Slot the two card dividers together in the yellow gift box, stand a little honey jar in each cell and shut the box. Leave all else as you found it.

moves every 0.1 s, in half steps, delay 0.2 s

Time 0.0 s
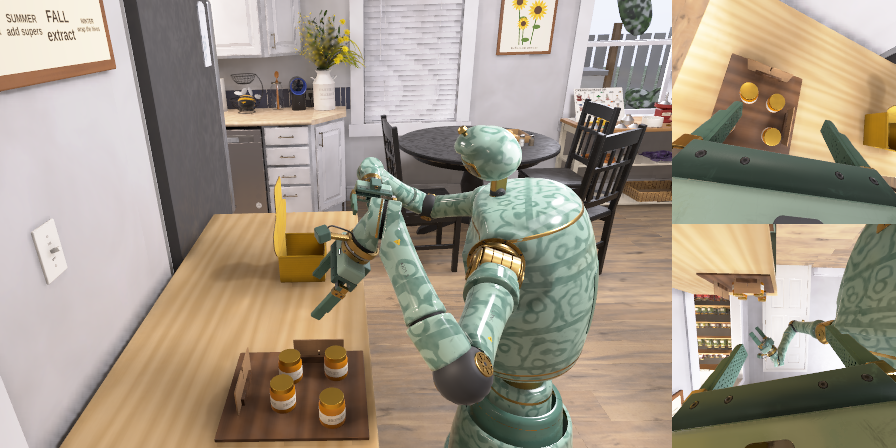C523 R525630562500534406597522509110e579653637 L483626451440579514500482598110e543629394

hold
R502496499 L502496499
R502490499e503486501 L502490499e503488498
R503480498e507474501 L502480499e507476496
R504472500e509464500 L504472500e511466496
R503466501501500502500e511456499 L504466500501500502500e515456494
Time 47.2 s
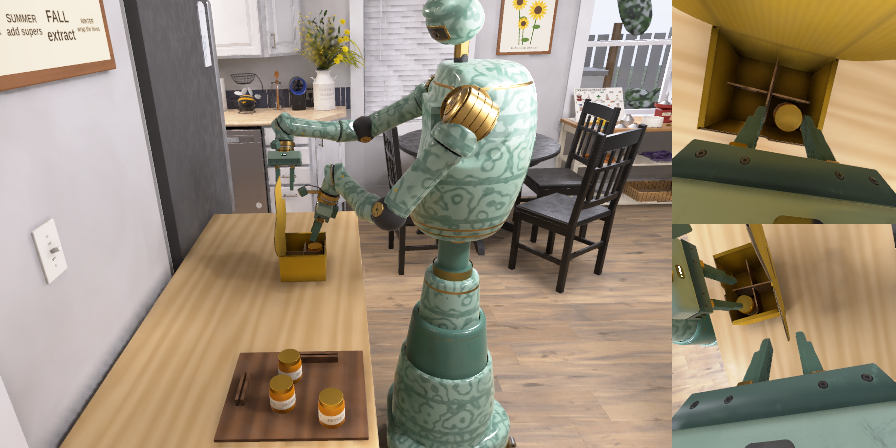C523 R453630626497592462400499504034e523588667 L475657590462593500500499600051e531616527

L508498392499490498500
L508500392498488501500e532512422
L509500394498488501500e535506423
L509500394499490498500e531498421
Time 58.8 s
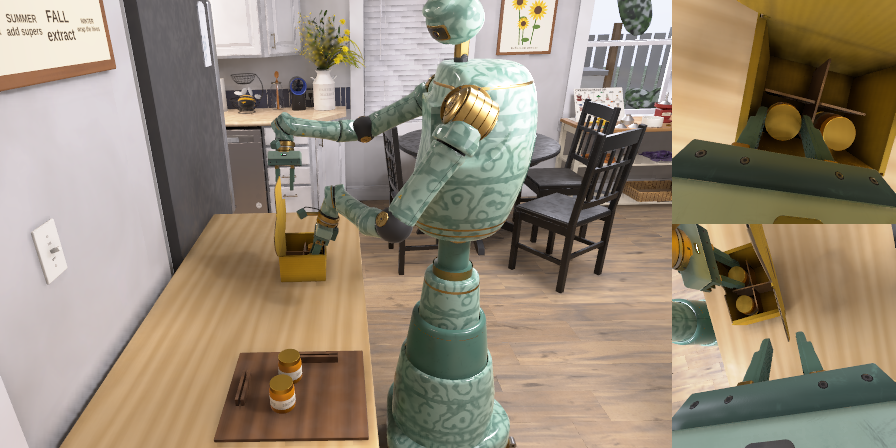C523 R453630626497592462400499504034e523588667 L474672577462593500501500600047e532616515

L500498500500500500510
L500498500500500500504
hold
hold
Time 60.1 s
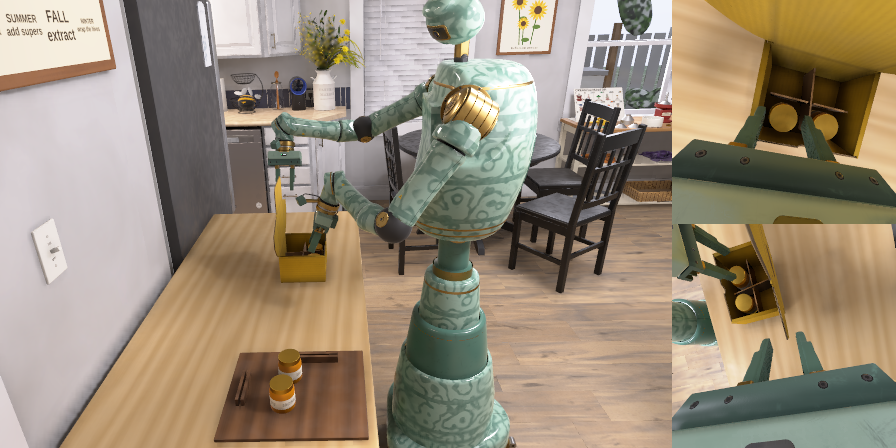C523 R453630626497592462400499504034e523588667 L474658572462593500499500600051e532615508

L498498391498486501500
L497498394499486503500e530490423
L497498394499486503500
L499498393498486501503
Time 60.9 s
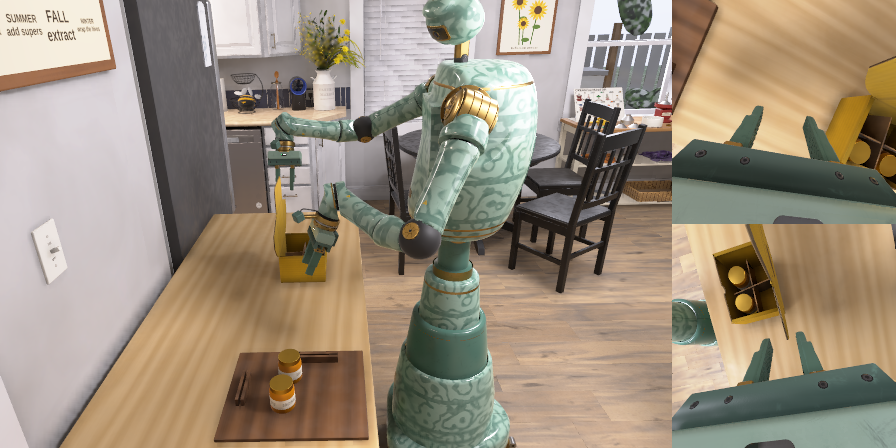C523 R453630626497592462400499504034e523588667 L473655529460591491479500598057e542609478

L500498394498486501500
L500498394498486501503e532460450
L497496394499486503500
L497496394499486503500
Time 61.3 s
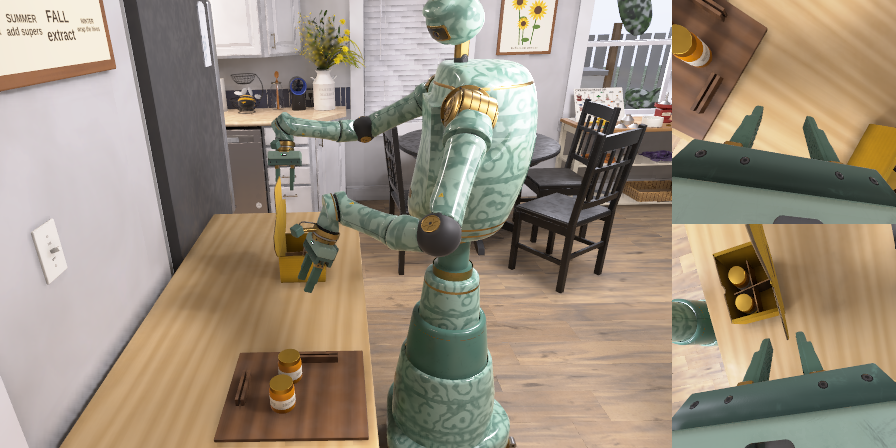C523 R453630626497592462400499504034e523588667 L473654505460591486469500595057e548600464

L499496393499486503500
L500496394499486503500
L499496400498486501500
L498498407498488501500
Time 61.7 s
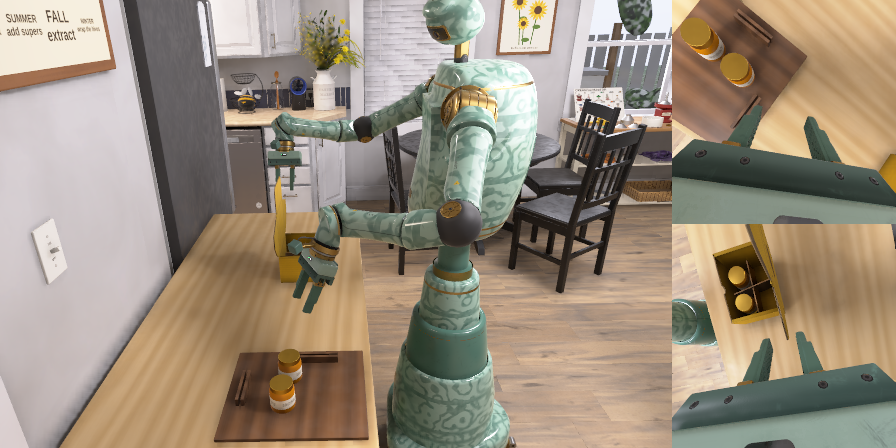C523 R453630626497592462400499504034e523588667 L473654479460590481458500591060e556586452

L500496427499490503500
L501498449498492501500
L501498474
hold
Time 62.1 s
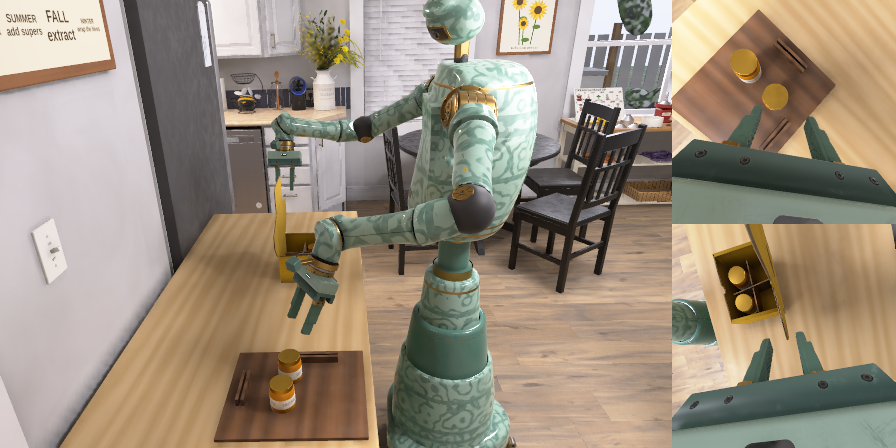C523 R453630626497592462400499504034e523588667 L472653460461589477450500587060e558580448

hold
hold
hold
hold
L494514497
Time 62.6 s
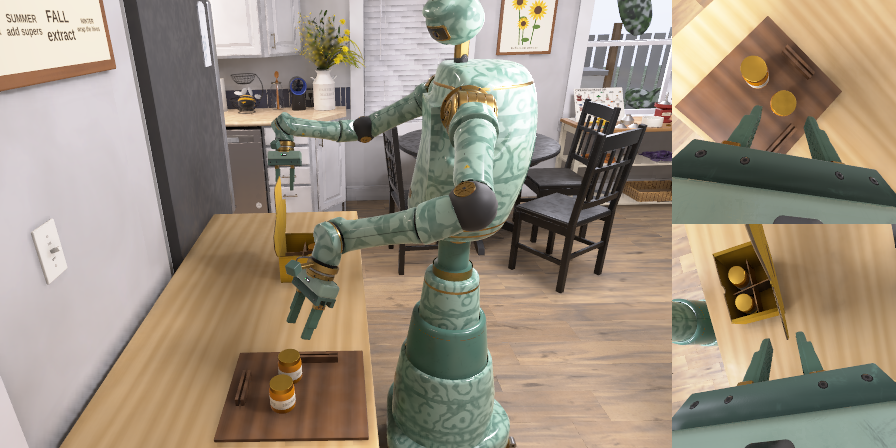C523 R453630626497592462400499504034e523588667 L472653458461589477449500586060e558579448

L489532492
L484546488
L481550487
L482542489
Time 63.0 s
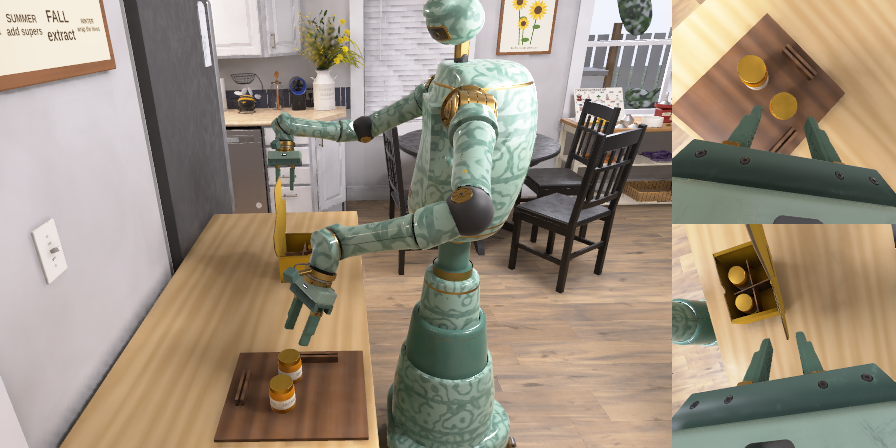C523 R453630626497592462400499504034e523588667 L470659457462589477449501586060e556585451

L486532492500500500500
L490526494
L494520497
L496510497
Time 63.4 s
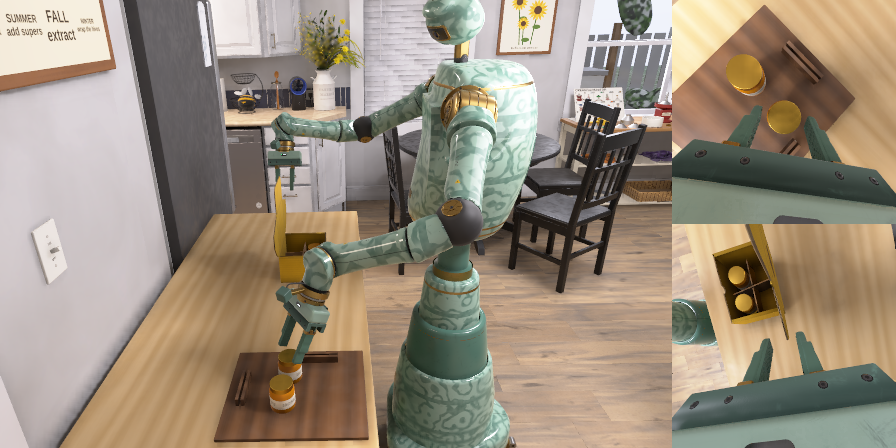C523 R453630626497592462400499504034e523588667 L467668455462590477449500586060e553591455

L499502498
hold
hold
L501498502500500500474
hold
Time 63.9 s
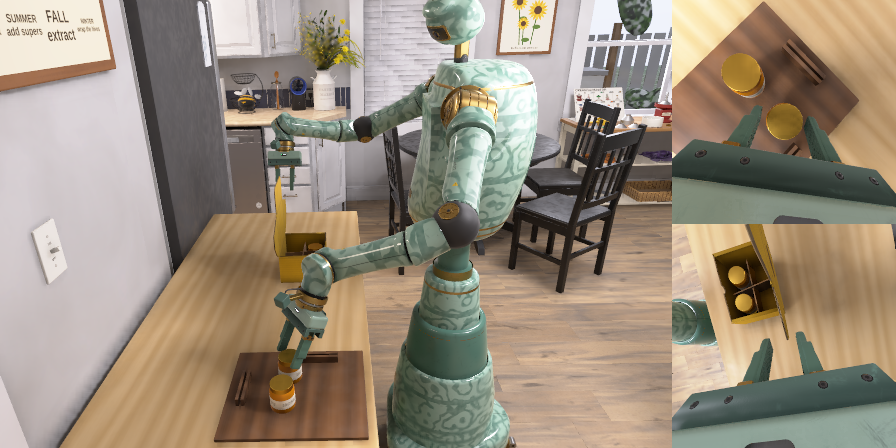C523 R453630626497592462400499504034e523588667 L466669455462589477449500586060e553592456

hold
hold
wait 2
L502478499
L499454498500502500500
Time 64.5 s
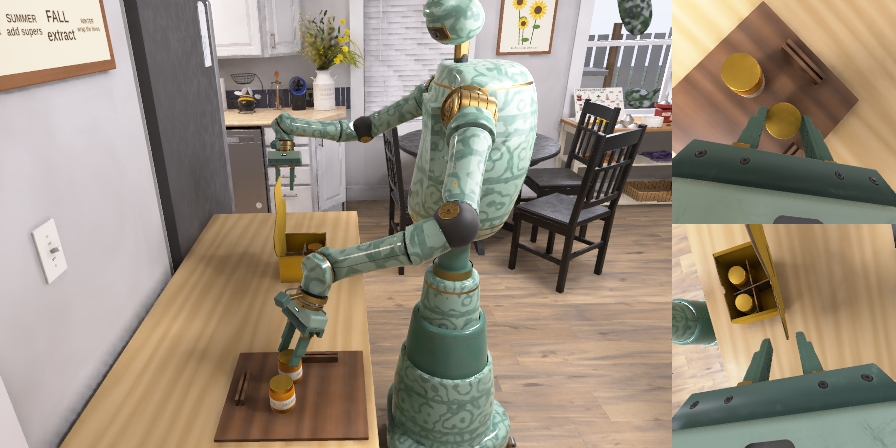C523 R453630626497592462400499504034e523588667 L466669455462589477449500586047e553592456

L497428499501506502500e510462476
L499412507501508502500
L501412530500510500500
L497426557500512500500
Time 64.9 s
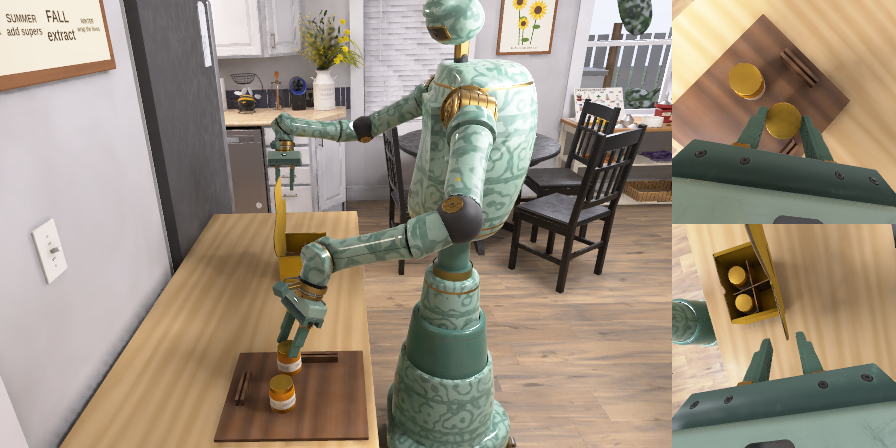C523 R453630626497592462400499504034e523588667 L466660454461589478451500587047e554587453

L496456583500512500500
L495482601500512500500
L495496609502512499500
L495498609502510499500
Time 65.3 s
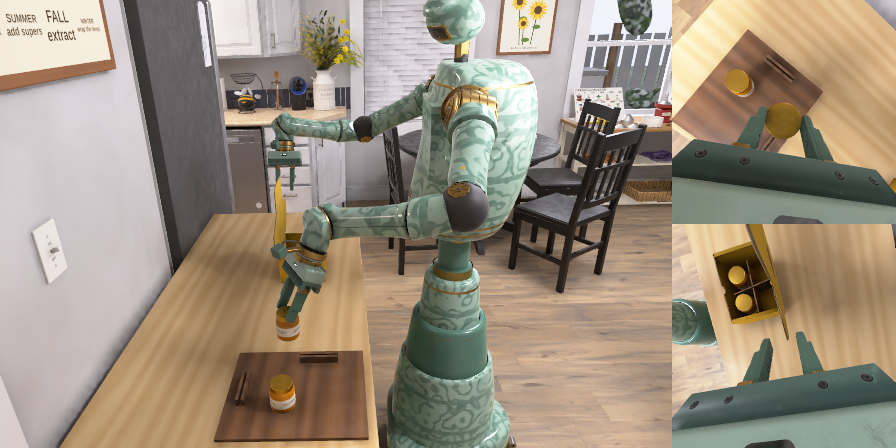C523 R453630626497592462400499504034e523588667 L465645469459589481459500591047e552583452

L496498610501510502500
L496496610501510502500e467552548
L496496608500510500500
L496498608500512500500
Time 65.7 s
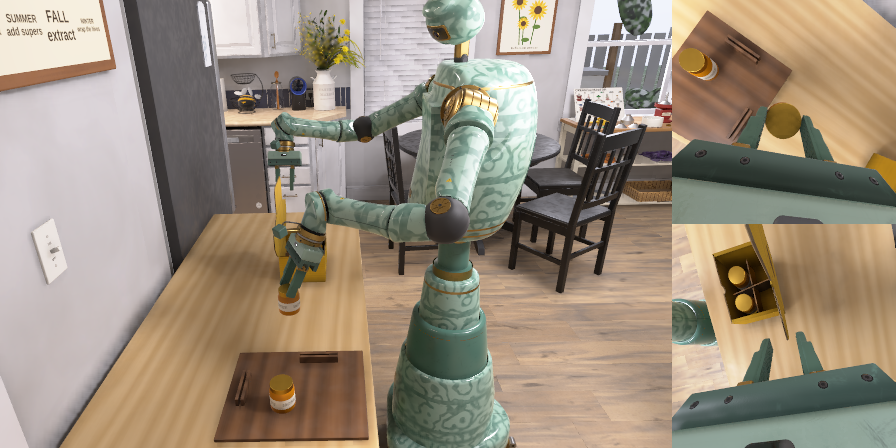C523 R453630626497593462400499504034e523588667 L464645493458589485466500594047e545594461

L496498608501512502500
L496498608503510501500
L496498608502510499500
L496498608500510500500
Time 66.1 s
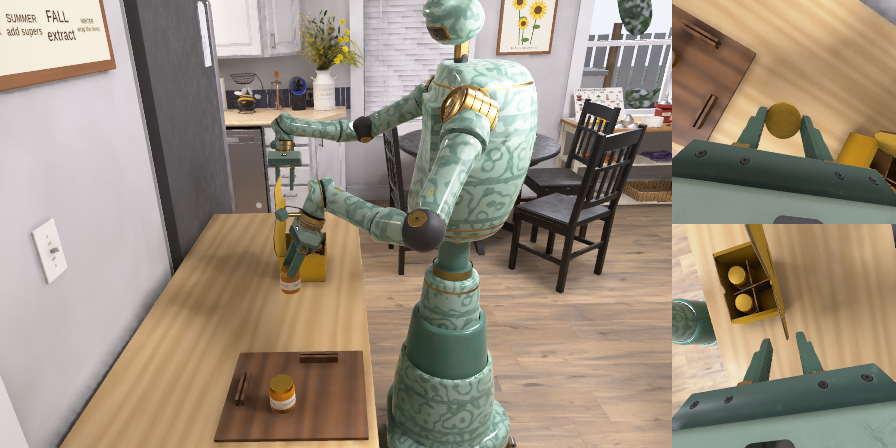C523 R453630626497593462400499504034e523588667 L463645516456589488474500597047e537602474

L496498608501510502500e469528579
L496498608501510502500e471524583
L497500609500512500500e471516583
L496498608500512500500
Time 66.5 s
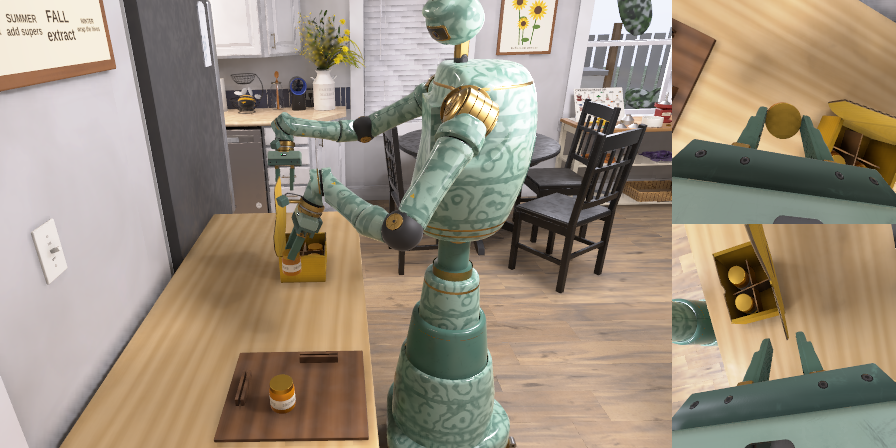C523 R453630626497592462400499504034e523588667 L462645540456589492482500598047e530608491

L496498608503510501500
L496498608503510501500
L496500608500510500500
L496500608500510500500
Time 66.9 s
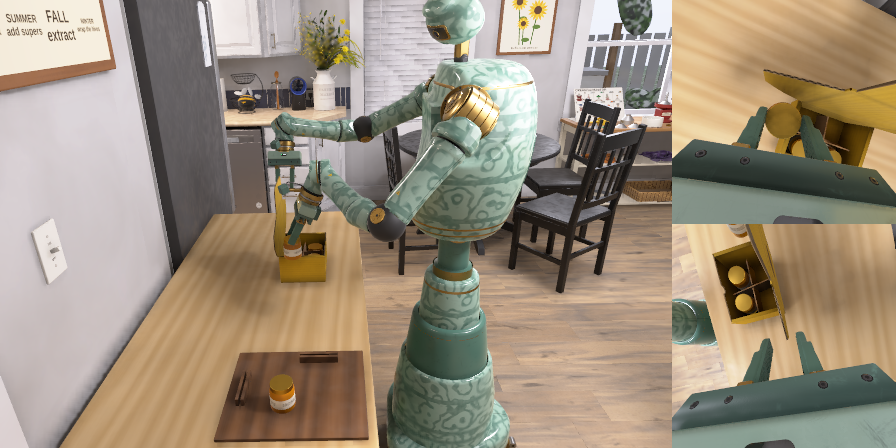C523 R453630626497592462400499504034e523588667 L460645564455589496490500599047e523609509

L497498605503512501500
L497498596503510501500
L498498574503508501500
L499498551501506502500
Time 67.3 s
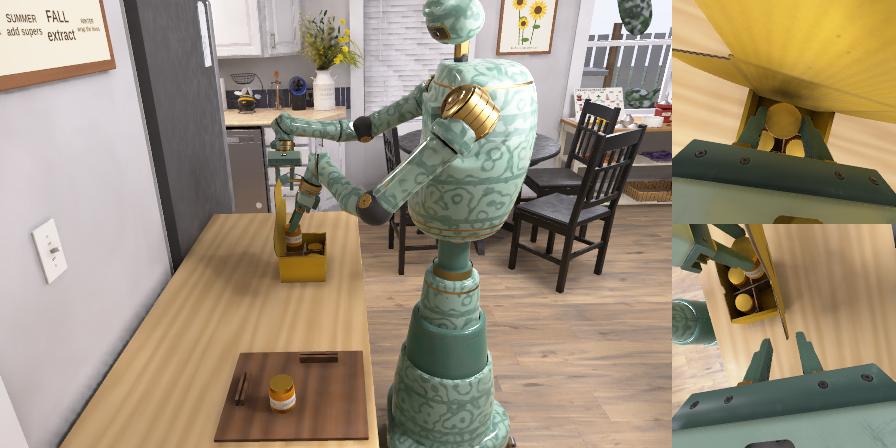C523 R453630626497592462400499504034e523588667 L459646587455589499498500600047e519605528

L500498525
hold
hold
hold
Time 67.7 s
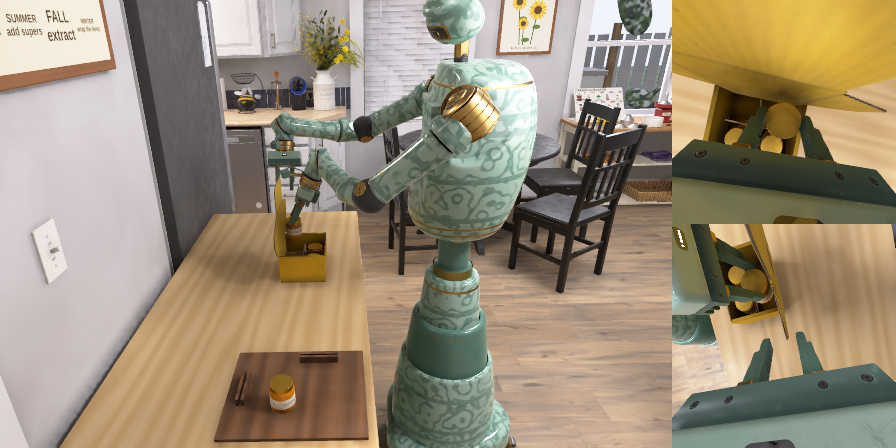C523 R453630626497592462400499504034e523588667 L459646597455589501501500600047e518603533

hold
hold
L503520496
L504542495498500501500
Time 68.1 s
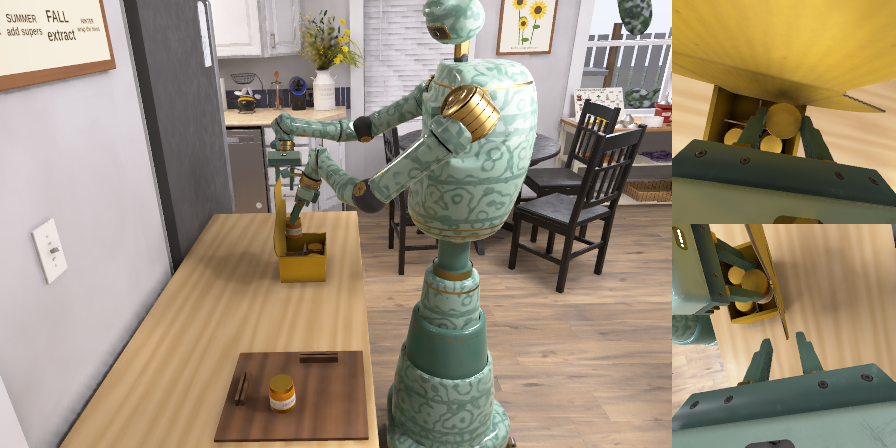C523 R453630626497592462400499504034e523588667 L459646597455589501501500600047e518603533

L504556495
L503562498
L503562501
L503556501
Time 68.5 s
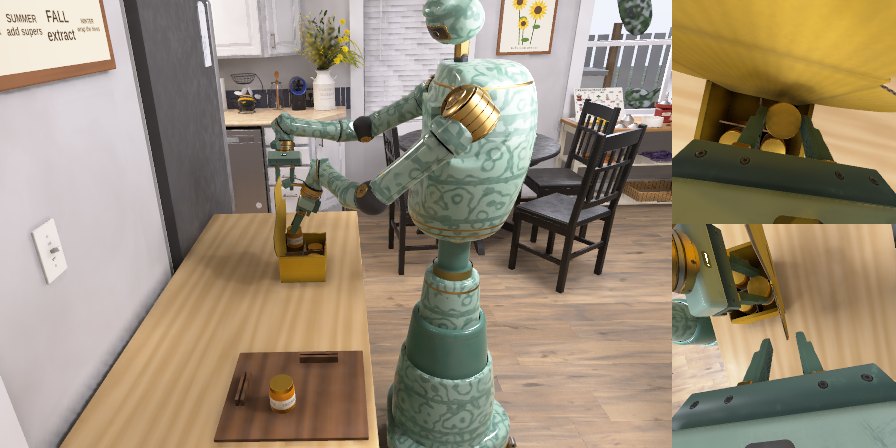C523 R453630626497592462400499504034e523588667 L459658596455589500501501600047e520605533

L503542501
L502528499
L502522499
L502520499
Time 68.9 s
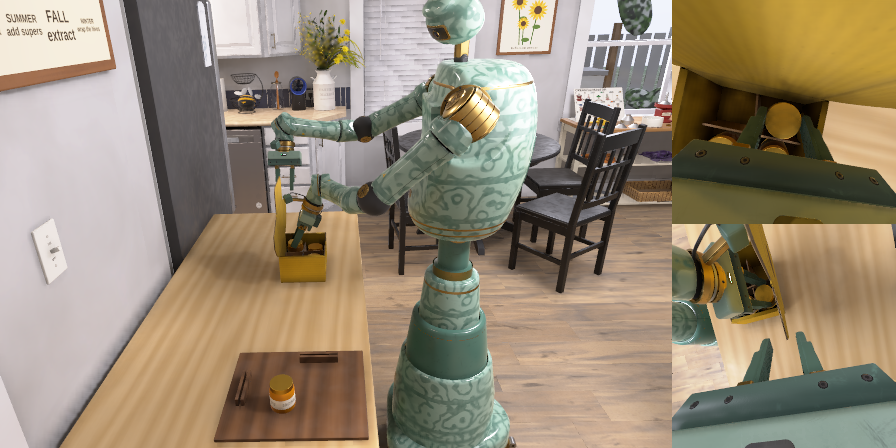C523 R453630626497592462400499504034e523588667 L459668596455589500501501600047e521606535

L503512501
L503502501
hold
hold
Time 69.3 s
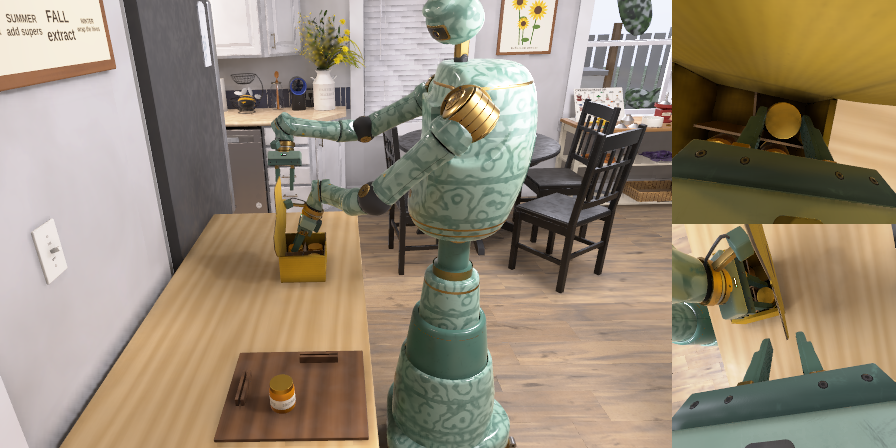C523 R453630626497592462400499504034e523588667 L459671596454589500501500600047e522606536

L500500500500500500510
L500500500500500500504
L502496499
L502482499
L502466499
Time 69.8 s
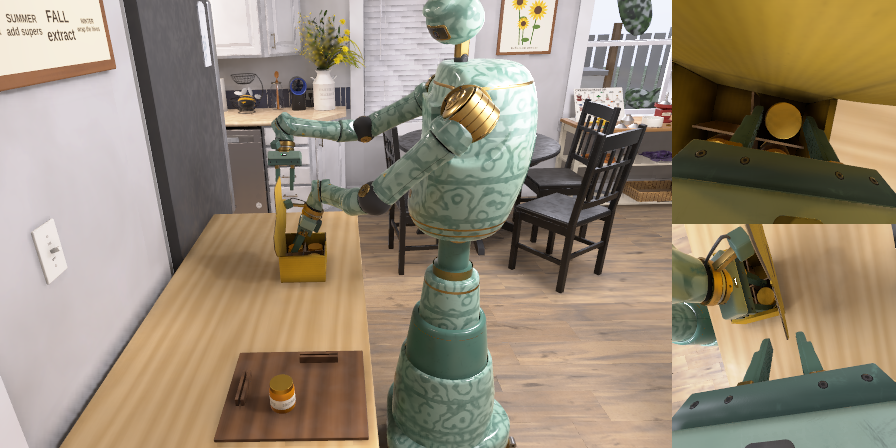C523 R453630626497592462400499504034e523588667 L459671596455589500501500600055e522606536

L506452499
L513446490
L517450461500496500500
L515460425500492500500
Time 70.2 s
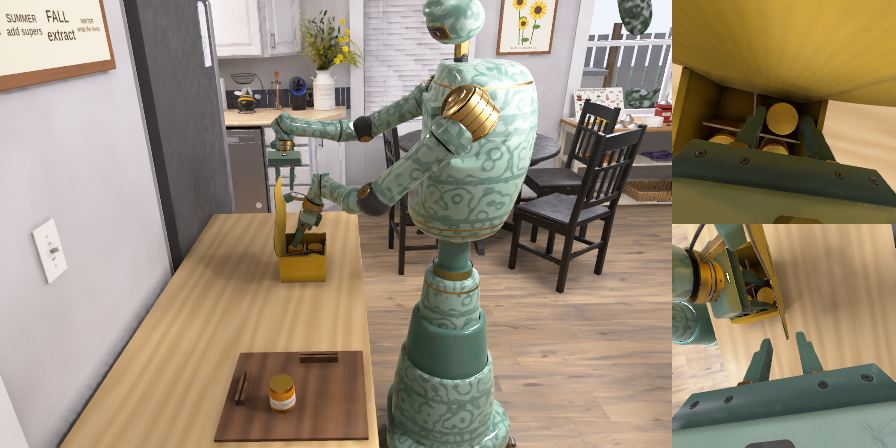C523 R453630626497592462400499504034e523588667 L460662596454589500501500600051e521607532

L508478401498488501500
L505494391498488501503
L504500390499488498500
L504498390499486498500
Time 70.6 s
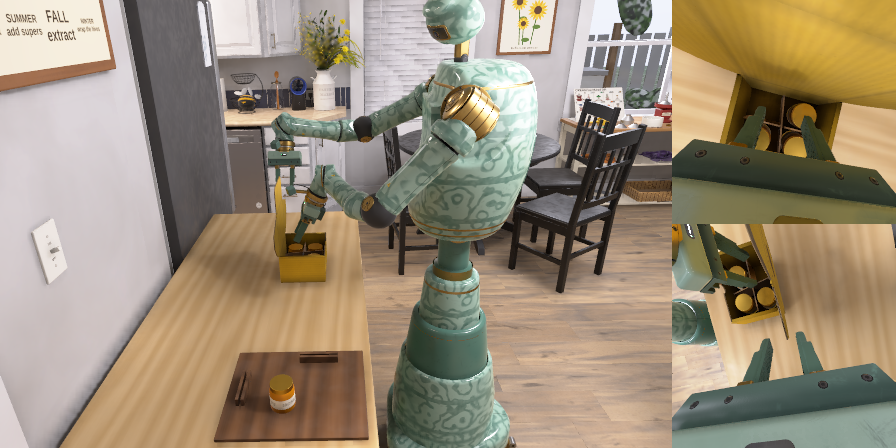C523 R453630626497592462400499504034e523588667 L463655579454589498495500600051e524611515

L506498389499486498500
L506500389500488500500
L504500390498488501500
L504498390497488499503
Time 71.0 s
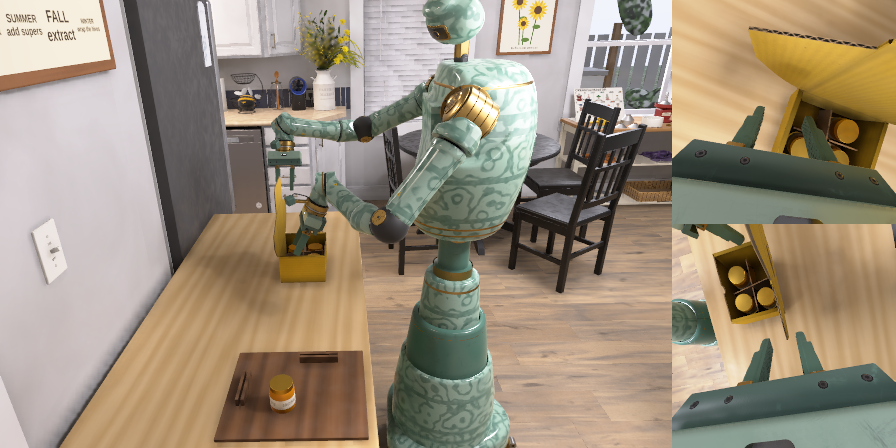C523 R453630626497592462400499504034e523588667 L464655555455589494485500599054e529610496

L504498390499488498500
L505498391500488500500
L507498390500486500500
L505498391500486500500e536470434
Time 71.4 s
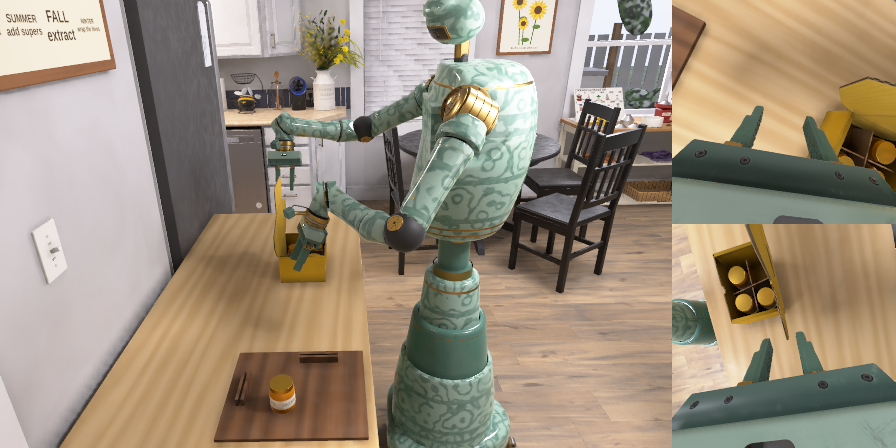C523 R453630626497592462400499504034e523588667 L465655534455589490478500598057e534607483

L505498391500488500500e536466438
L505498391499488498500
L505496391499488498500
L505498391500488500503
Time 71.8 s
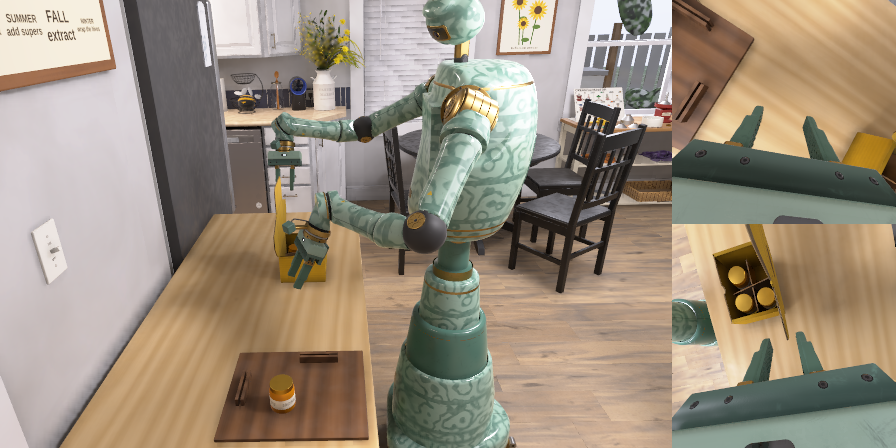C523 R453630626497592462400499504034e523588667 L466654507457589485467500595057e544597464

L505498391498488501500
L506496393498488501500
L505496391500488500500
L505498391500488500500
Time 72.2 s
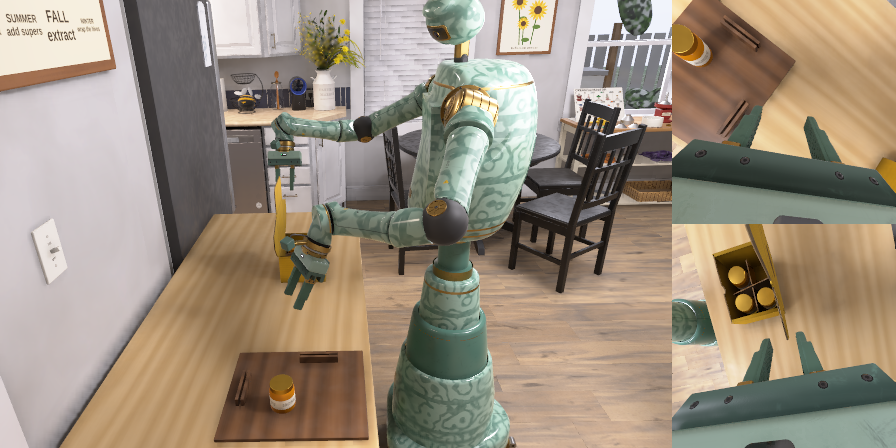C523 R453630626497592462400499504034e523588667 L467654483458589481459500591060e550587454

L505498391500488500500
L506496393500488500503
L506496396500488500500
L507498402500490500500
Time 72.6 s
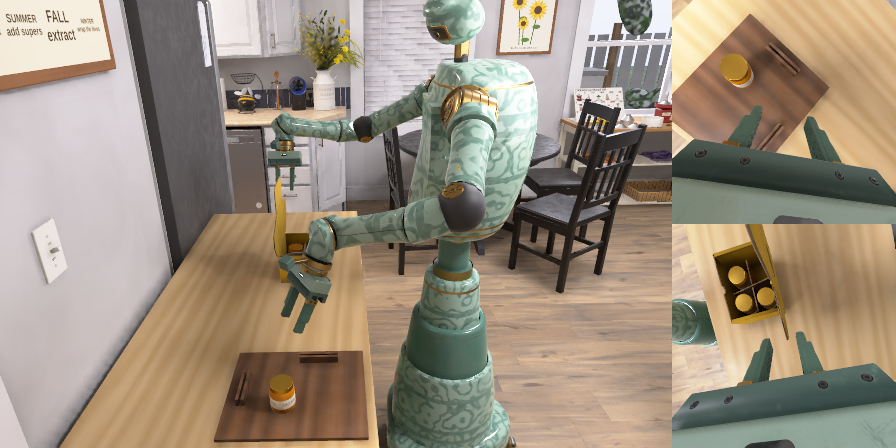C523 R453630626497592462400499504034e523588667 L468653459460589477450500587060e554577448

L505498424498492501500
L504498450498494501500
L501498474
hold
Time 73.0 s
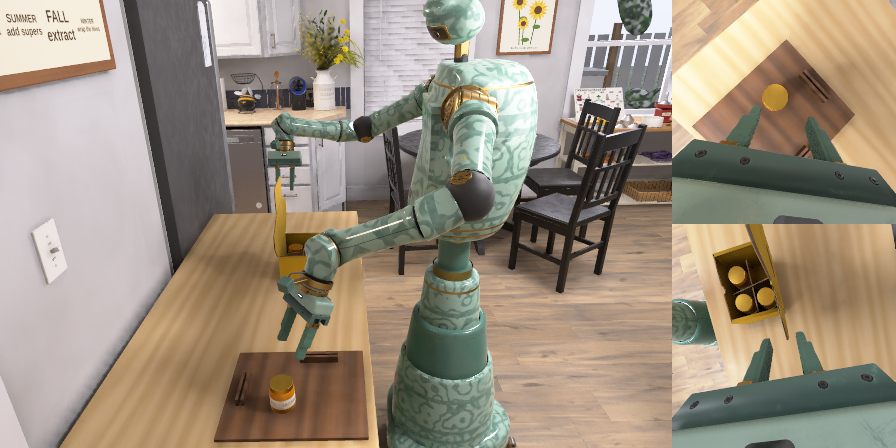C523 R453630626497592462400499504034e523588667 L469653440462589475445500583063e556573447

hold
L501498502
hold
hold
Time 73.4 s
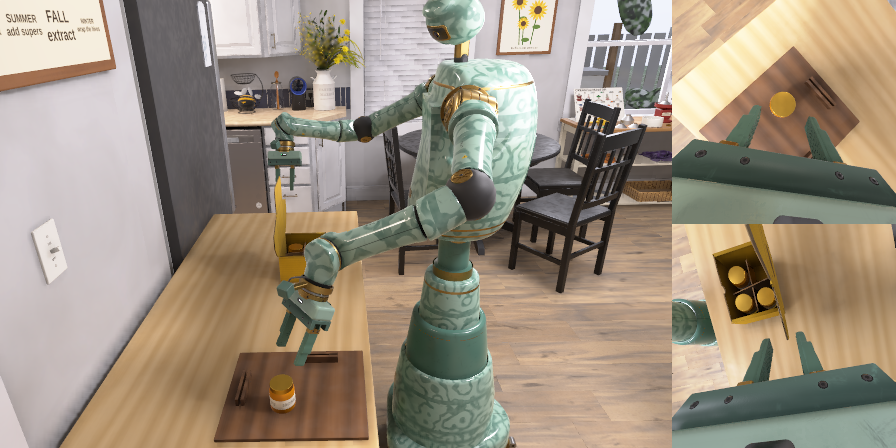C523 R453630626497592462400499504034e523588667 L469653438462589474444500583063e556573447

hold
L495516496
L489532492
L485546490501498497500
L484552488
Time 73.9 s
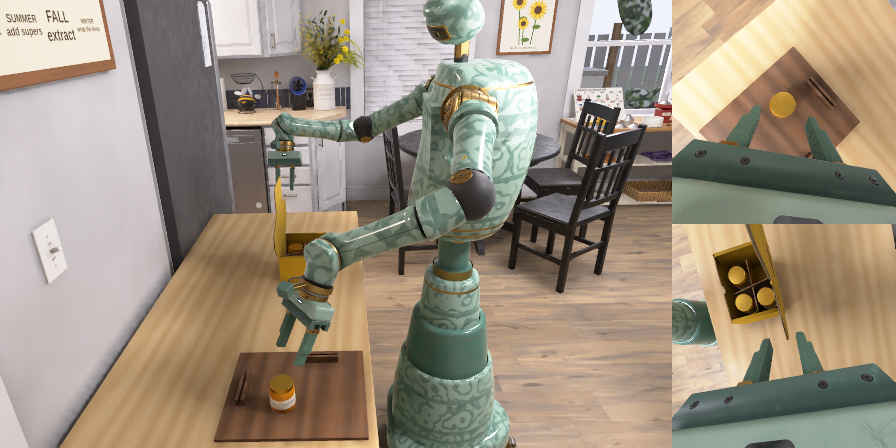C523 R453630626497592462400499504034e523588667 L469655437462589474444500583063e555577448

L485544490500500500500
L489534492
L490526494
L493520495
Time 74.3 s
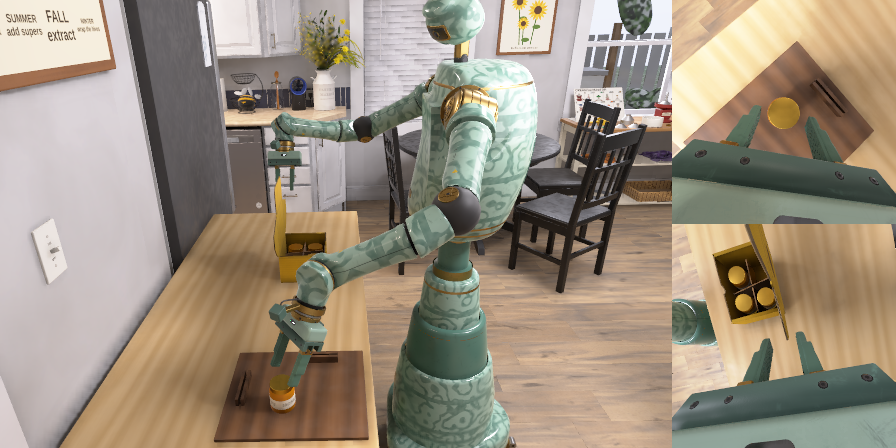C523 R453630626497592462400499504034e523588667 L465664435463589475443500582063e551584452

L496510497
hold
hold
hold
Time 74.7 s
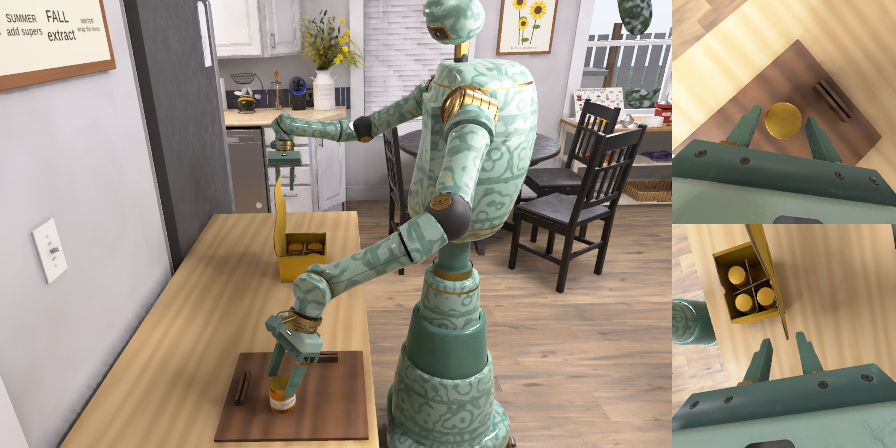C523 R453630626497592462400499504034e523588667 L464669434463589474444500583063e549587455

hold
L500500500500500500471
hold
hold
hold
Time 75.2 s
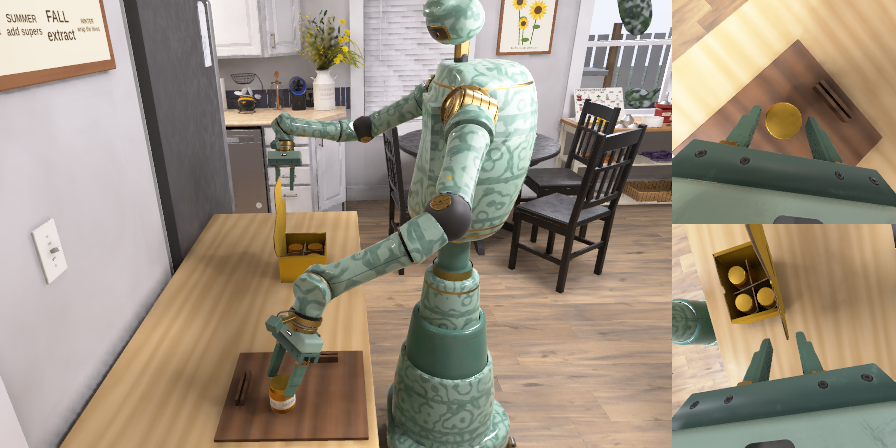C523 R453630626497592462400499504034e523588667 L464669434463589474444500583061e549587455

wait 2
L502478499
L500452500500502500500
L500426500500506500500
L500412504500510500500
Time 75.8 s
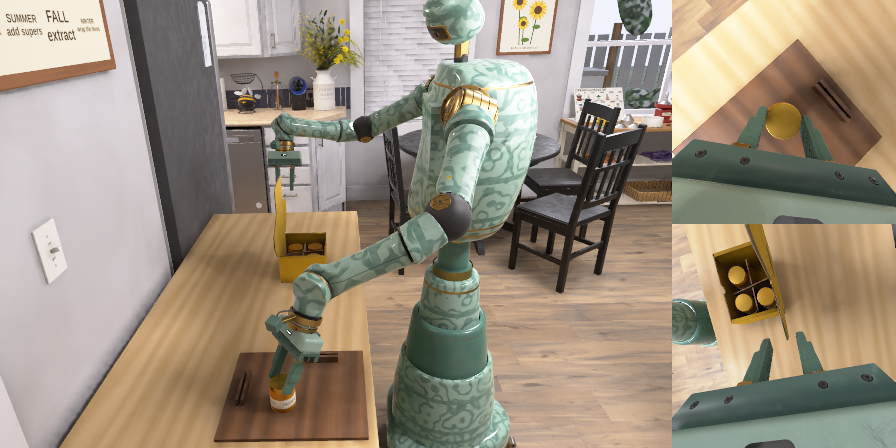C523 R453630626497592462400499504034e523588667 L464666434463589474444501583047e550585453

L500412528500512500500
L497424557500514500500
L499454583500514500500
L498482602501512502500
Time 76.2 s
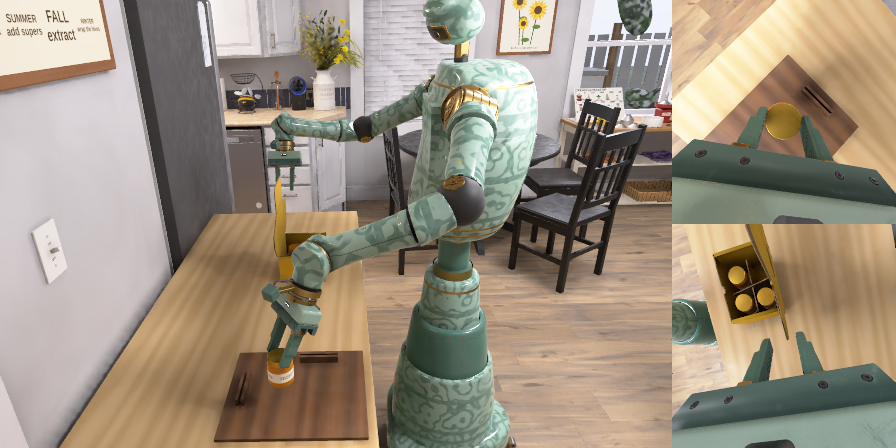C523 R453630626497592462400499504034e523588667 L464649438461589477450501587047e553574448

L497496609501512502500
L498498611502512499500
L500498610502512499500
L499496608500512500500
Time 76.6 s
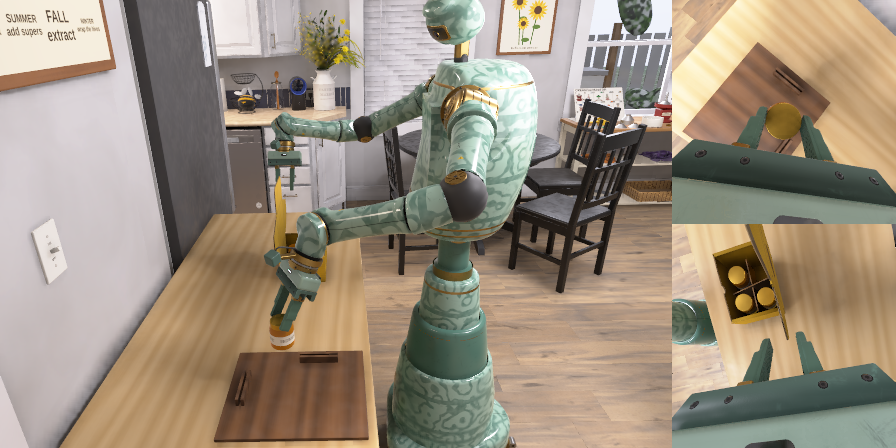C523 R453630626497592462400499504034e523588667 L463645460459589480459501591047e551577449

L499496608500512500500e477546529
L499498608501512502500
L499500608501512502500
L499498608500512500500
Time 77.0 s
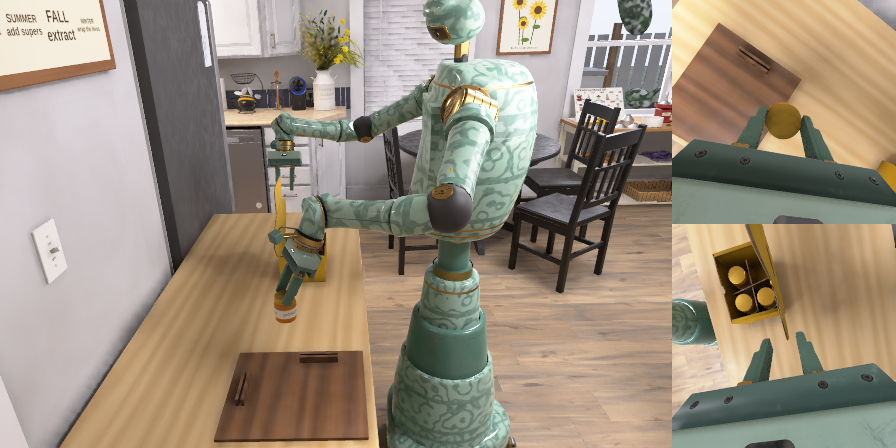C523 R453630626497592462400499504034e523588667 L463645484458589484467501594047e546586455

L501496607502512499500
L502496609502512499500
L500498610500512500500
L499498608501512502500
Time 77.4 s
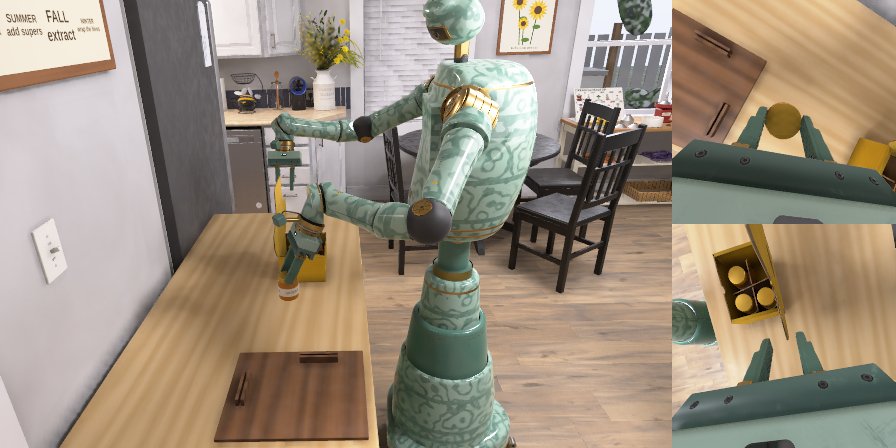C523 R453630626497593462400499504034e523588667 L462645505456589488475501597047e540593463

L499498608503512501500
L499498608502512499500e467534576
L496500608500512500500
L495498609501512502500
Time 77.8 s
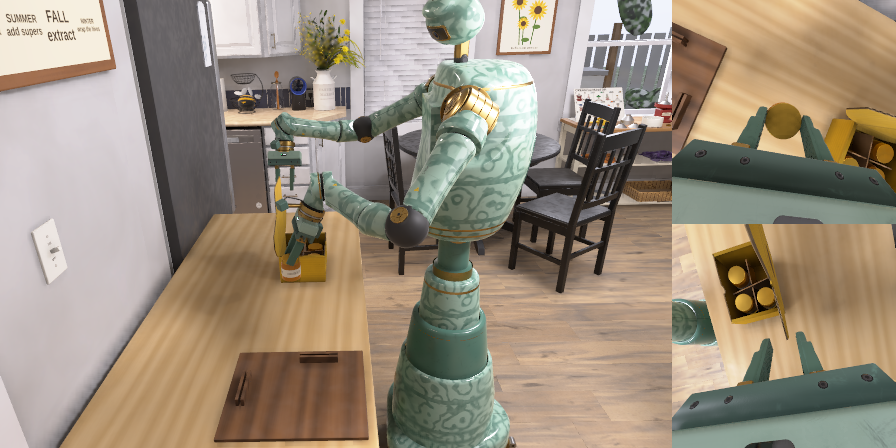C523 R453630626497593462400499504034e523588667 L462645532456589493485500599047e530603481

L495500609501512502500
L494500607500512500500
L494500604500512500500
L495498597503510501500
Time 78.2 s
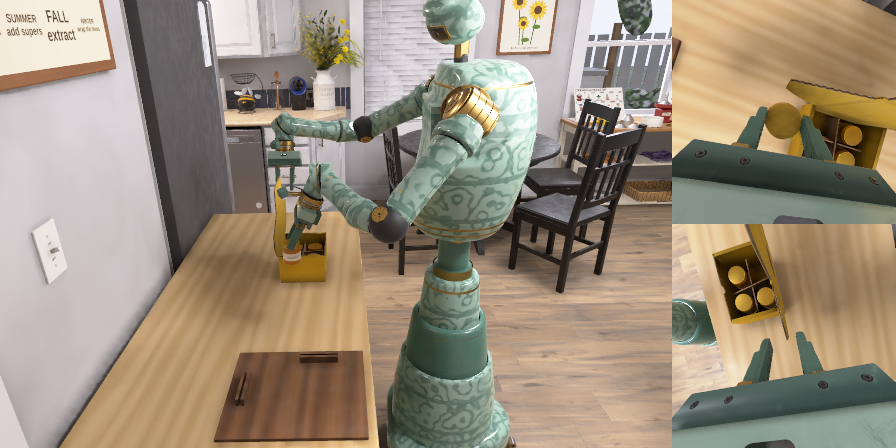C523 R453630626497592462400499504034e523588667 L460645556455589497494500600047e523606500

L497498575503508501500
L499498551500506500500
L500500525
hold
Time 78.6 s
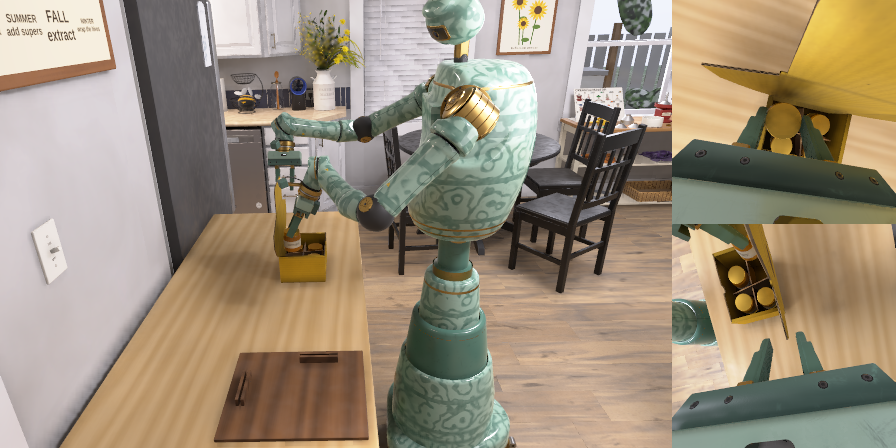C523 R453630626497592462400499504034e523588667 L459646575455589500500500600047e519606513

hold
hold
hold
L500520500501500502500
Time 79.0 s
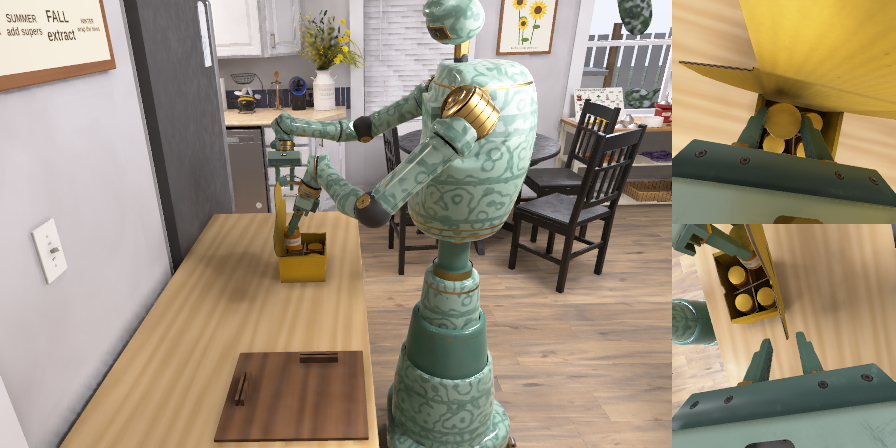C523 R453630626497592462400499504034e523588667 L459646577455589500501500600047e519605514

L497542499
L498550497
L502546499
L502538508
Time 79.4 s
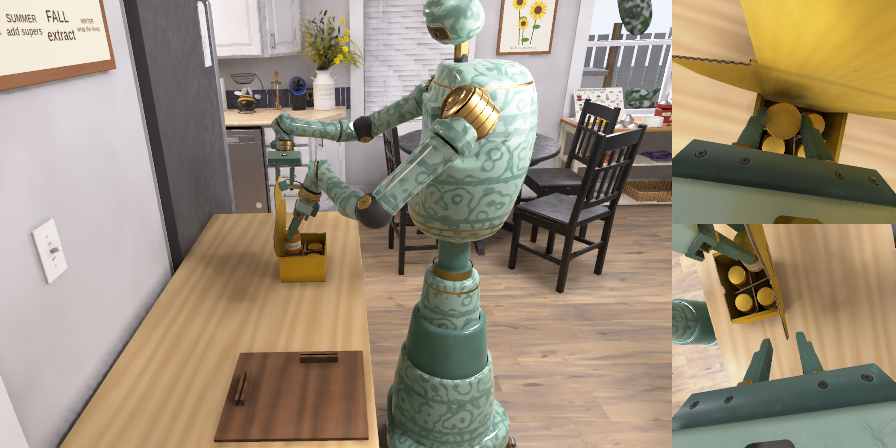C523 R453630626497592462400499504034e523588667 L458652577454589500501500600047e520607514

L503528517
L503522514
L501520506
L502522495
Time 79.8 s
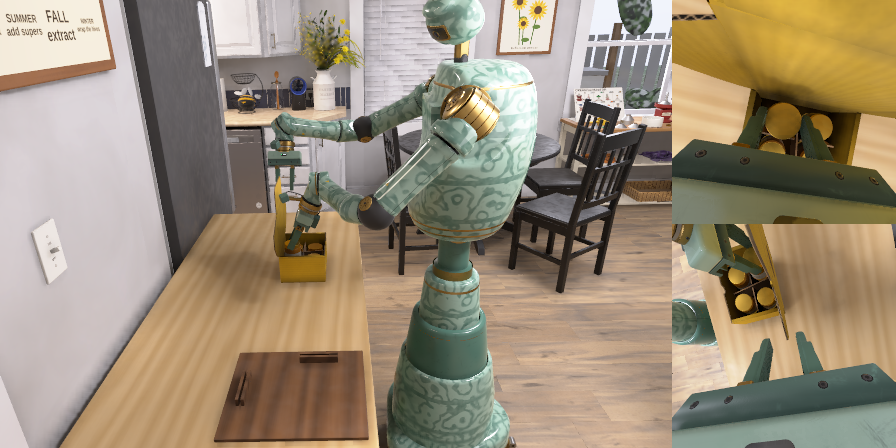C523 R453630626497592462400499504034e523588667 L458660579454589500501500600047e521608517

L502522487
L501524486
L501524490
L502522495
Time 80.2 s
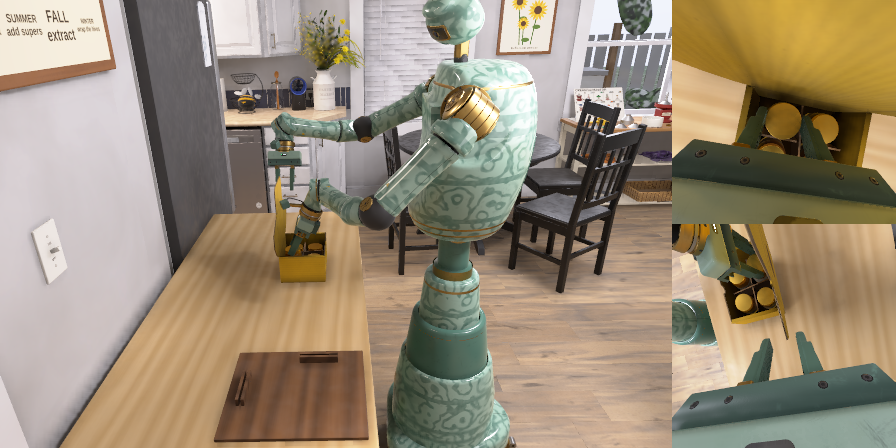C523 R453630626497592462400499504034e523588667 L458665577454589500501500600047e522609516

L502520499
L503512501
hold
hold
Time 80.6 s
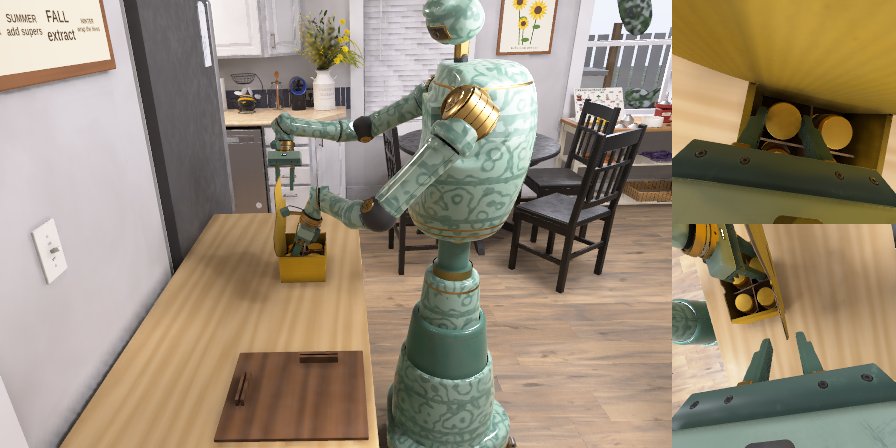C523 R453630626497592462400499504034e523588667 L458671577454589500501500600047e522609516

hold
L500498500500500500510
L500498500498500501504
L501492497
